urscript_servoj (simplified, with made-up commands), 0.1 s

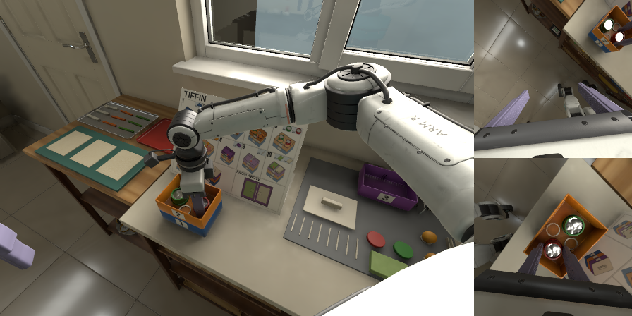R joints 88 19 -107 82 91 -73 -9, 497 -79 75, 0 0 -100, 95 -32 0, 51. L joints -29 130 41 121 -58 77 -129, 362 251 295, 0 0 -100, 0 -100 0, 128. Torso joints 392. Base. Head -24 44. Camera 145 -33 585, 66 -29 -70, -41 -91 0
right: servoj([1.5434, 0.3352, -1.8622, 1.4291, 1.5923, -1.2705, -0.1491])
right: rq_move(153)
left: servoj([-0.5062, 2.2700, 0.7163, 2.1190, -1.0092, 1.3384, -2.2459])
left: rq_move(0)
set_torso([0.392])
set_base([0.000, 0.000, 0.0000])
set_head([-0.4184, 0.7685])

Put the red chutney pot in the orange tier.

right: servoj([1.5429, 0.3351, -1.8621, 1.4282, 1.5924, -1.2703, -0.1500])
right: rq_move(141)
set_base([0.000, 0.000, 0.0002])
set_head([-0.4160, 0.7683])
